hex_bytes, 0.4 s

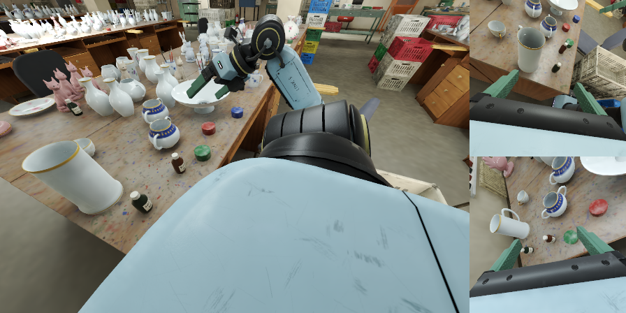R -82 206 445, -74 66 15, 52 40 76, 110. L -437 170 53, 26 65 71, 96 -11 -25, 110. Camera 1265, 0 73 69, 100 0 0

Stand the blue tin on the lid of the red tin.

886C658A862F7EB862000801800801800800800000
